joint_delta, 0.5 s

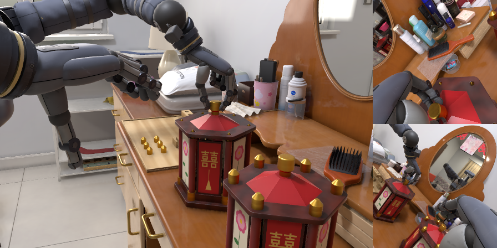R joints 77 109 -70 123 146 -42 -53, 401 -330 322, 33 37 -86, 58 64 50, 96, tips 15 -12 123, 21 106 124, 4 106 125, -13 107 122, -28 104 102. L joints 107 28 -105 100 68 -66 71, 594 57 232, 2 1 -100, -99 14 -1, 18, tips 15 -30 124, 24 -63 125, 6 -62 125, -10 -42 56, -22 -42 51. Torso joints 649. Base. Camera 464 -749 462, 7 94 -32, 100 -7 1

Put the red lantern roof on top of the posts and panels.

Rt500500500 L492500497501490504504486t501483495i498510497m500506497r500500500l501501500 B500500500
